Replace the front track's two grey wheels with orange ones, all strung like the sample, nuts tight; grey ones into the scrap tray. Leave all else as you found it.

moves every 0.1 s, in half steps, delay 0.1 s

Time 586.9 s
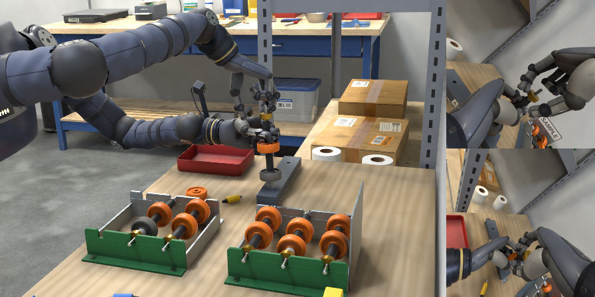C520 R515588544505599490594498535034t515522624i524571625m507571625r490540566l479539559e439547476 L520599535542498409409500458000t517458622i525446627m507452622r490457556l478459551e426623626

R527492483498502499500e499492506
R506490466499504497500e497496477
R516488459
R501490457t492503499
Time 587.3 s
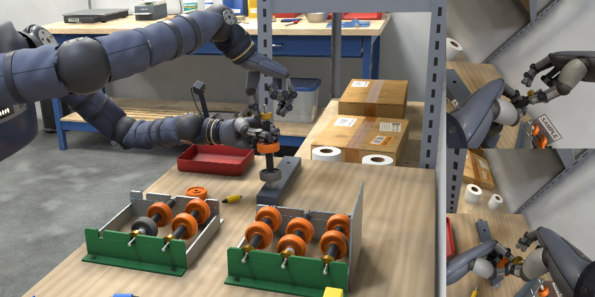C520 R522587540504599491594499533039t522517625i524571625m507571625r490540566l479539559e440547481 L520599535542498409409500458000t517458622i525446627m507451623r490457556l478459551e426623625

R458494456499504497500t491509499
R439496484t497505499
R461498533498502499500t501501500
R478502569497502501500
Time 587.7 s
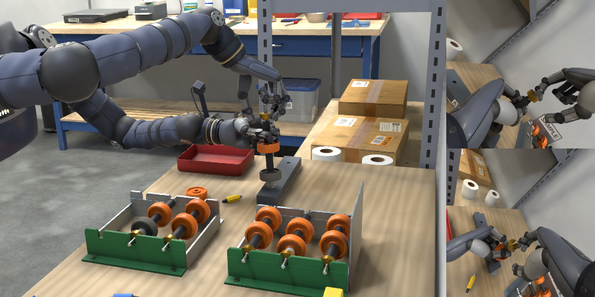C520 R517587532506599490595497530034t513523624i523573626m507571625r490540566l479539559e437547469 L520599535542498409409500458000t517458622i525446627m506452622r490457556l478459551e426623626

R465504585499500502500e507492538
R482502566500500500500i501492499m500499500
R535496539500502500500m500491499
R556494507i500499500
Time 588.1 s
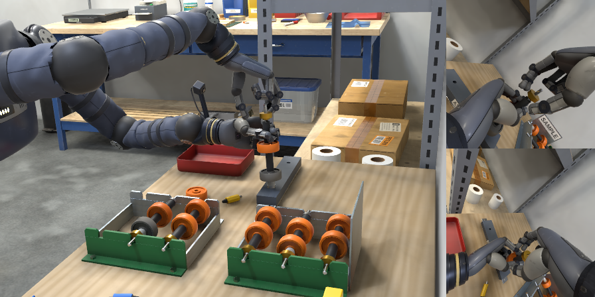C520 R516588544505599490596498529034t515523624i524571625m507573625r490540566l479539559e439546477 L520599535542498409409500458000t517458622i525446627m507452622r490457556l478459551e426622626

R525494483498502499500i500501500m500499500
R505490467499502497500
R511488459499504497500
R499490458t493503500
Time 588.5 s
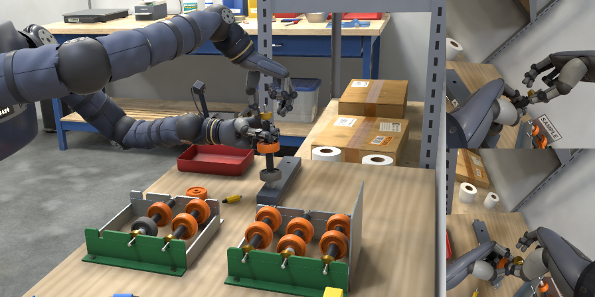C520 R522587540505599490596498527039t521517625i524571625m506571625r490540566l479539559e440547482 L520599535542498409409500458000t517458622i525446627m507451622r490457556l478459551e426622625

R457494459t492509499e484488423
R438496488500502500500t497505499
R463498534500504500500t500501500
R480502570t502499500
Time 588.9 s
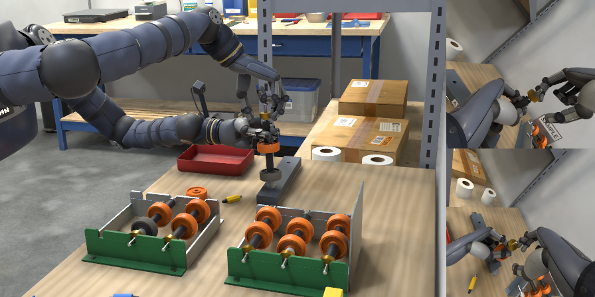C520 R516587532505599490597497524034t513523624i524575625m506571625r490540566l479539559e437546470 L520599535542498409409500458000t517458622i525446627m506452622r490457556l478459551e426622626

R469506587498500499500i501495500
R486502566498502499500i500491500m500499500
R535496539m501491498
R557492505500502500500i500500499m500494499
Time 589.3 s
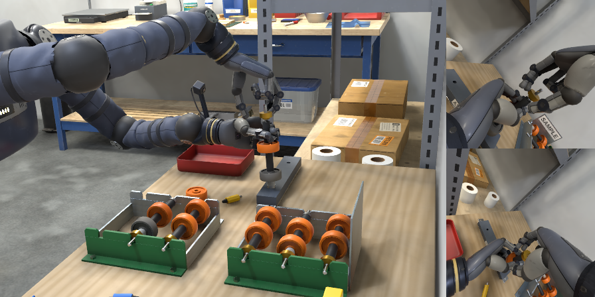C520 R516588544505599490597497522034t515522624i524570626m506573626r490540566l479539559e439546479 L520599535542498409409500458000t517458622i525446627m507452622r490457556l478459551e426622625

R524494480i500501500m500499500
R503492464499502497500
R510490458499504497500m500501500e497492477
R496490459498504499500t493503500
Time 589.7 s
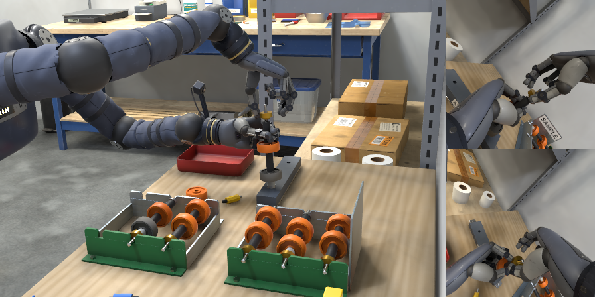C520 R522587539505599491598497521039t521517625i524571626m506571625r490540566l479539559e440547482 L520599535542498409409500458000t517458622i525446627m507451622r490457556l478459551e426622625

R453494462t493509500
R438498492498502499500t497505500
R464498537t500501500
R485502570500502500500
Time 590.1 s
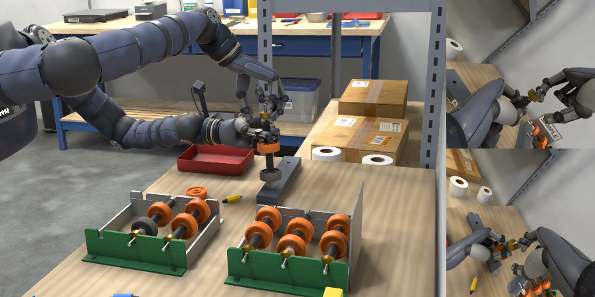C520 R516587532505599490598496518034t513523625i523573626m506571625r490540566l479539559e437545471 L520599535542498409409500458000t517458622i525446627m506452622r490457556l478459551e426622626

R474504589500502500500t502499500
R489502570i501492499
R538496532m500491498
R556492496500502500500i500500499
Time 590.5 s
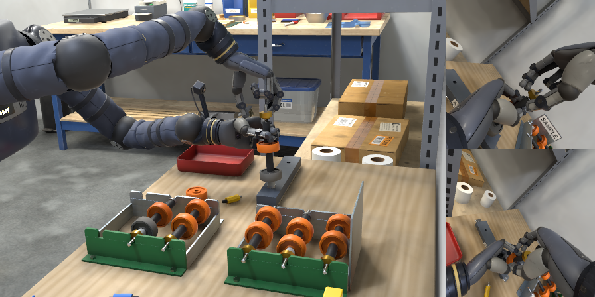C520 R516587545505599490599496516034t515522625i524571625m506572625r490540566l479539559e439545481 L520599535542498409409500458000t517458622i525446627m507452622r490457556l478459551e426622625

R523494477500504500500i500501500
R499492467m500500501e497510466
R507490459499504497500t497502499
R501492468500516496500t496505499
